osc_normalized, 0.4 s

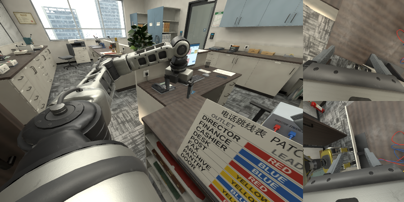R 456 9 335, -29 50 -81, 94 -1 -34, 66. L 456 364 245, 21 5 -98, 21 -98 0, 110. Base. Head 55 35. Camera 91 73 499, 47 67 -57, 82 -57 0

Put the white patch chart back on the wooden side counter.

[-0.082, -0.436, 0.139, 0.000, 0.000, 0.000, -1.00, 0.000, 0.000, 0.000, 0.000, 0.000, 0.000, -1.00, 0.000, 0.000, 0.000, 0.000, 0.000]
